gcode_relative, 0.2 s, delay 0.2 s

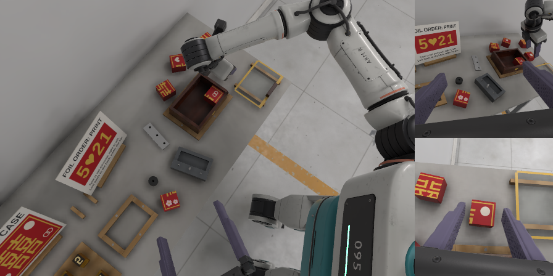R 440 -490 63, -27 -51 -82, -89 46 0, 62. L 427 17 260, 48 -75 -47, -65 -65 38, 128. Camera 445 26 859, -1 -31 -95, -97 -23 9

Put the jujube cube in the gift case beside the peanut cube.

T1 G91 G1 X-0.5 Y-1.0 Z-2.2 A-0.1 B0.0 C0.3 S51.8
